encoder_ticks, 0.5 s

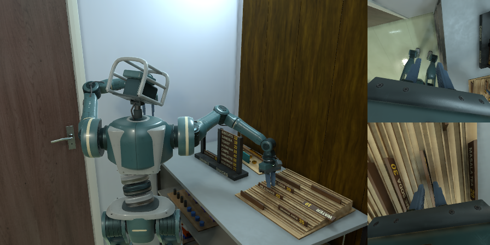R joints 96 30 109 100 84 58 22, 117 -647 76, -15 -9 -98, -51 86 0, 21. L joints 122 11 -94 83 -59 96 -107, 416 -10 369, 0 0 -100, 0 -100 0, 36. Torso joints 399. Base. Camera -1359 -180 918, 95 -2 -32, -2 -100 -1
3140,2392,3287,3186,3006,2711,2303,21,3434,2173,981,2997,1375,3140,830,36,399,0,0,2048

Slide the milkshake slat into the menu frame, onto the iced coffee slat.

3106,2406,3343,3162,3031,2677,2313,0,3434,2173,981,2996,1375,3140,830,36,399,0,0,2048
